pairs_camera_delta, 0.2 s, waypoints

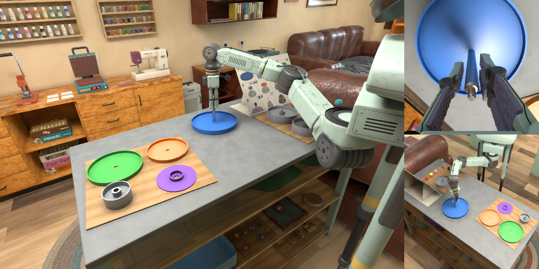R 58 -154 1107, 6 88 48, 2 48 -88, 24. Base. Camera 521, -6 -87 -48

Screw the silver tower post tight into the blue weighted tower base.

position x=+0 y=-1 z=+0 rotation rx=-1.6 ry=-24.1 rz=-13.3 | base forward=+0 left=+0 turn_left=+0.0
